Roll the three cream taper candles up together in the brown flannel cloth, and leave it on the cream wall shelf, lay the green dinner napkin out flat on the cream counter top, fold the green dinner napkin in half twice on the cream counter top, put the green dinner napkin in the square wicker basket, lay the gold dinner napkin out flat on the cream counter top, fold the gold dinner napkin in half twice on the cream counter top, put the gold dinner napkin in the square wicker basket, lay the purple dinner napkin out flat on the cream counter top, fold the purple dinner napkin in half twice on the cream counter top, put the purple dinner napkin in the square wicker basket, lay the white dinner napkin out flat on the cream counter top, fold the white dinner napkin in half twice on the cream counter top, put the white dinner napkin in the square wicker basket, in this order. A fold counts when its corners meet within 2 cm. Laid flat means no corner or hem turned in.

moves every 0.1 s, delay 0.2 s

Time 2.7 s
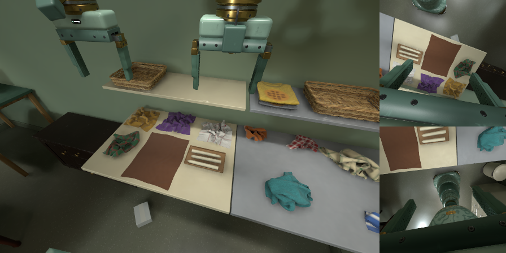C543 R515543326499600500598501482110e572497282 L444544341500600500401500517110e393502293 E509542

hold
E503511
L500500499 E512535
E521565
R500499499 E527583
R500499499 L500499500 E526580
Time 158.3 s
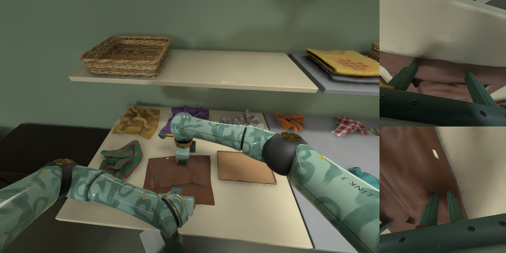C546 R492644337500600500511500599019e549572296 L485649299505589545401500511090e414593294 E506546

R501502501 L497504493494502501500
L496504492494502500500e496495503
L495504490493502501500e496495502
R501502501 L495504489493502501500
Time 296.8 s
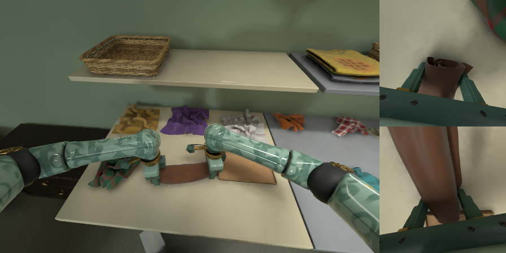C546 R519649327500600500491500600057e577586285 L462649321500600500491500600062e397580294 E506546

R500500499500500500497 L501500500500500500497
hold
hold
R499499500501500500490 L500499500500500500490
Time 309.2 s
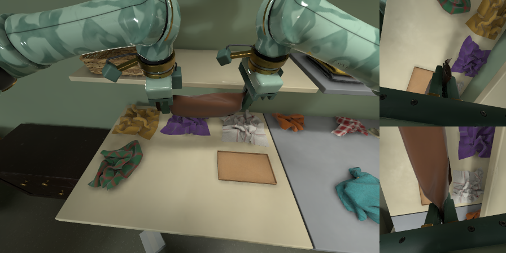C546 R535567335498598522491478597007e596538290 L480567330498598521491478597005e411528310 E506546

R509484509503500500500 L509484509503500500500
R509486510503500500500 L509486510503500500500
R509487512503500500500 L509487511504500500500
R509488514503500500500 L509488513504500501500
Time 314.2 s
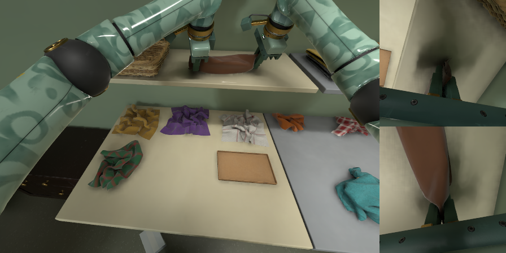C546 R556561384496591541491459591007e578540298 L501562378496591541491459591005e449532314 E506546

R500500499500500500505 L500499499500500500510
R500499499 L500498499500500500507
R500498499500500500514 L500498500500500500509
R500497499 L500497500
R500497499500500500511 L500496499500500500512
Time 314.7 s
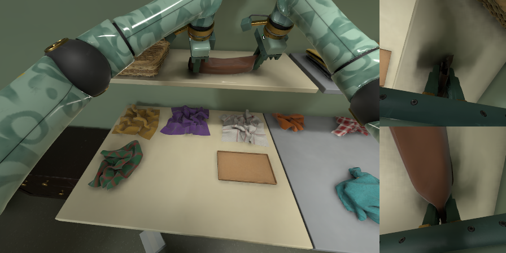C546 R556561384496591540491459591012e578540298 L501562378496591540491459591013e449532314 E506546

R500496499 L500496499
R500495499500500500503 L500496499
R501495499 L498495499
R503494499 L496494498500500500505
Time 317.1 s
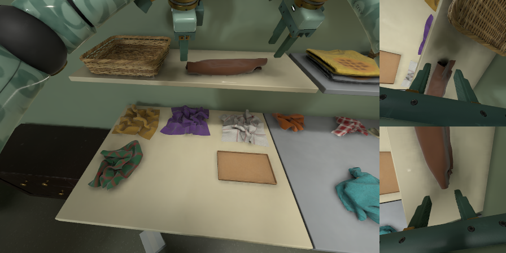C546 R564544373496591540491459591045e587533294 L491544366496591540491459591046e435522313 E506546

R494503486499501499500 L492502490499496498500
R491504481498501499506 L488503486499495498504
R488506476498502500500 L485505482499495497500
R486507472498502500500 L483507479499494497506
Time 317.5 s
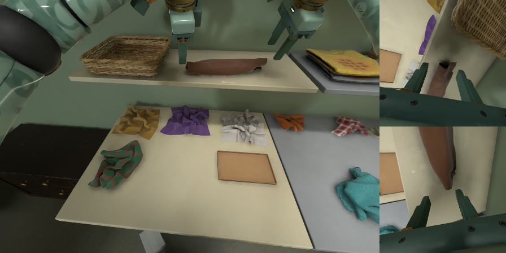C546 R562545370497592540492460591049e589534293 L489545364496592540487460591056e432521312 E506546

R484508470498502500500 L480508477498494497500e473502496
R482509468497502500504 L479509475498494496504
R480510467497502500500 L477510475498493496500
R480510467497502500500e506498496 L476510475498493497506
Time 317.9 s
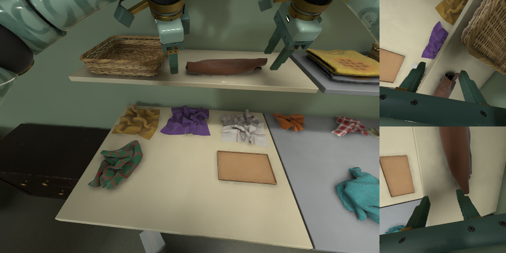C546 R556548359498593538495462592051e595535290 L482548356497592539478462590066e420521311 E506546

R479511468497502500500 L476510475498493497500
R479511471497502500504 L477511476498493496505
R479511474496502500500 L477512479498493496500
R479512478496501501505 L478512481497493497504
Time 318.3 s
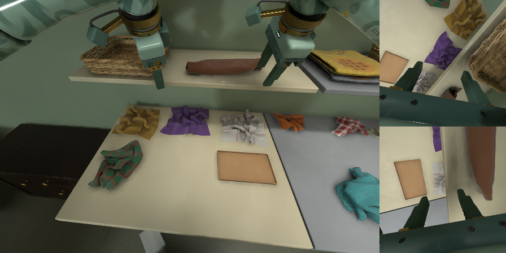C546 R547553346500594535498465594055e599534288 L472552345498593537467465588076e407522307 E506546

R478513482497501502500 L478512483496492497500
R477513484496501502504 L478513485496491497504
R475515485496501502500 L477515485496490497500
R473516485496501503504 L476517485496489497504
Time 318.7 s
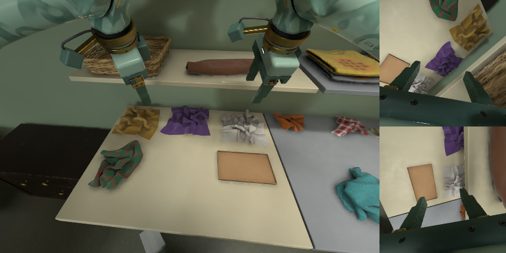C546 R538558336499595531500469595064e597533289 L462558337500594534456470584085e395524302 E506546

R471518486496502503500 L476518486496489497500
R470519487496502503505e483510510 L475519487496489497505
R469520488496501503500e480514511 L474520487495489497500
R467521488496501503504 L474521487495489497504
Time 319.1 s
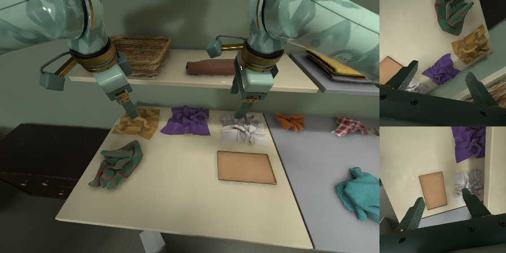C546 R526565331496597525504475597072e592534292 L452565331499596528441477578093e385527296 E506546

R467521489496501503500 L476521488496489497500
R468521490496501504504 L477522489496489497504
R469521491496501504500 L478522489495489497500
R469521493496502503504 L479522489495489498505
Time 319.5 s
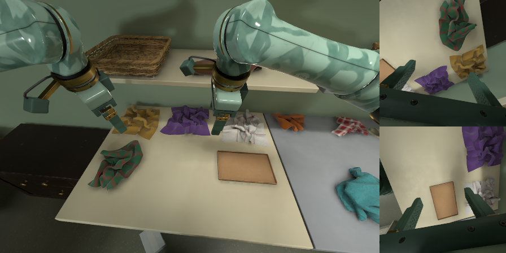C546 R512574326493598519507481598081e583539297 L441574326500598522428484568102e376533287 E506546

R470521495496502503500e477519505 L481522490496489498500
R471521496497501503504e477520504 L483521491497489497500
R472521496497500503500e479522502 L485521491497490498500
R472522497498500504503e479522501 L486523491496490499500
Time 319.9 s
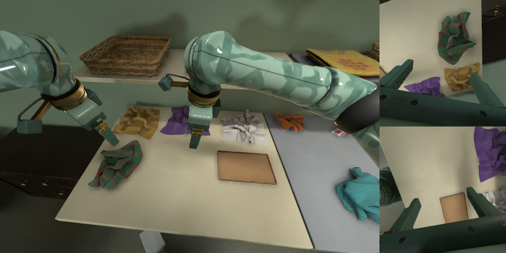C546 R499584323489599513510488599089e573546300 L432584321500599516417492555110e369538279 E506546

R471524499498500504500e478523499 L486525491496489499500
R469526499498500504503 L486526491496489500500
R469526499498500504500 L486526491497489500500
R470526499498499504504 L487526491497489499500
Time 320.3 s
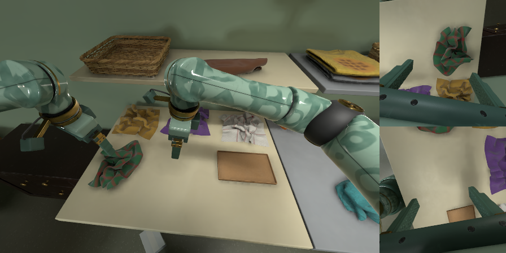C546 R486594323484598509511493599096e563555301 L426595318501599510409496542110e365542273 E506546

R472525499499499504500 L489525492497490499500
R473524499499500504503 L490524493497490500500
R477520500499500503500 L491521494497490500500
R481517500499500503503 L493517494497491500500
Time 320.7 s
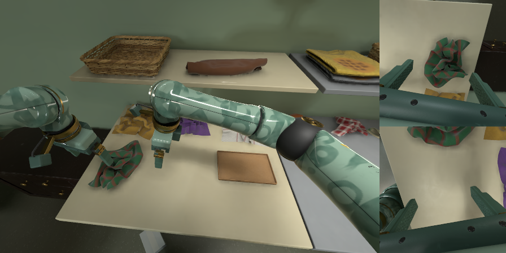C546 R473606323479598505510497599103e552565299 L420606314500600505404499527110e363545268 E506546

R487512500499500503500 L495512496498493500500
R492507500499500502500 L497507497498494500500
R497503500 L499503499
R499500499500500501500
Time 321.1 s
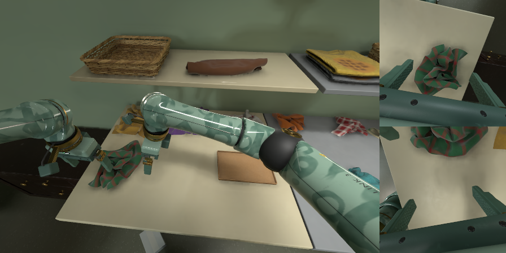C546 R464614323475597503510499599109e545570296 L417614312499600501401499514110e362547266 E506546

hold
hold
hold
R500500500
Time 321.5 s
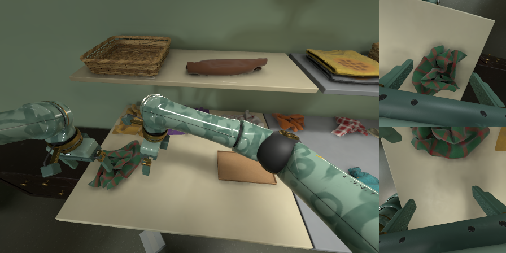C546 R463615323474597503510500599109e544571296 L416615312499600500401499511110e362547266 E506546

R501500500 L500500499500502499494
R502500499500500501500 L499501499500506500500
R503499499501500502494 L497503500500510500487
R505499499501500503500 L496504501500513500500
R507499498501500503494 L494506500500515500494
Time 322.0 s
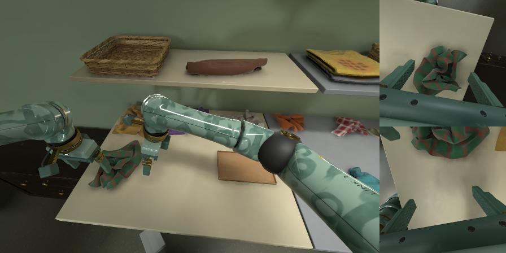C546 R464615323473596503510500599109e545571296 L416615312500600500401500517097e362547266 E506546

R510499497501500503500 L493508500500516500500
R512498497501500503497 L492510501500517500493
R513499498500500503500 L492511501501518500500
R514499497500500503497 L491512501501518500494
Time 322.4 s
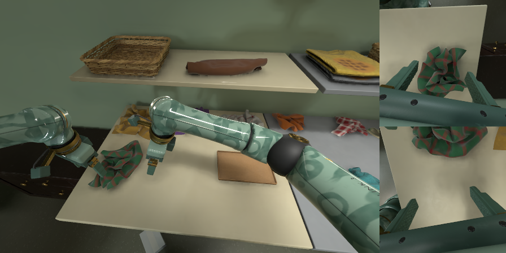C546 R467614322469595505511498599098e551573296 L413619312500600499408500539084e362547265 E506546

R515499496501499503500 L490512501500518501500
R517499496501499504497 L490512501500519501493
R518499495501500504500 L491513501500519500500
R519498495501500504497 L491513501500519500494
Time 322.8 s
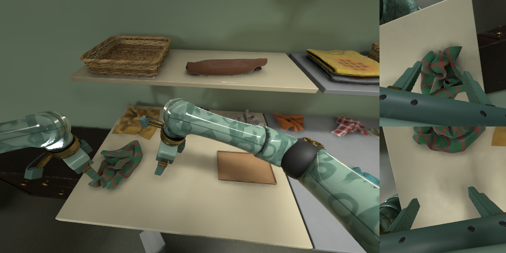C546 R473614321464593506510497599092e559575295 L409624313500600500422500563071e361548264 E506546

R519498495501500504500e523509492 L491513501501518500500
R521498495501500504497e524510491 L493513500501516500494
R521499495501500504500 L493512500500515500500
R521499495501499504497 L494511501500514500500
